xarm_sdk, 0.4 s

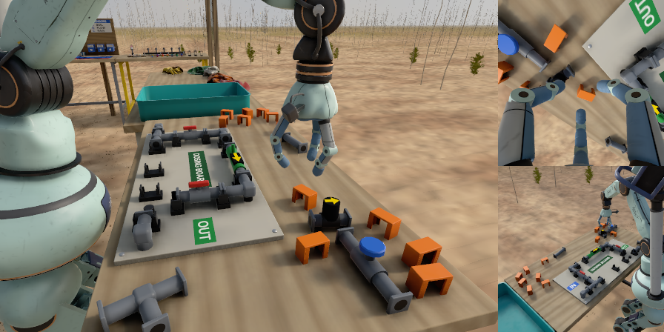R 403 -349 964, -1 2 -100, 0 100 2, 56, tips 0 -36 147, 31 18 147, -32 18 147. Base. Camera 67 -740 1197, 44 79 -43, 87 -49 -1
arm.set_servo_cartesian([403.4, -349.3, 964.3, 179.1, -0.4, 179.9])
arm.set_gripper_position(338)
arm.move_thumb(0.0, -36.2, 146.7)
arm.move_index(31.4, 18.1, 146.6)
arm.move_middle(-31.6, 18.0, 146.6)
base.move(0.0, 0.0, 0.0)

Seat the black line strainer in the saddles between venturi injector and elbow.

arm.set_servo_cartesian([445.7, -389.0, 925.5, 179.5, 0.1, 183.7])
arm.move_thumb(0.0, -36.9, 146.7)
arm.move_index(31.0, 18.0, 146.6)
arm.move_middle(-31.5, 18.0, 146.6)
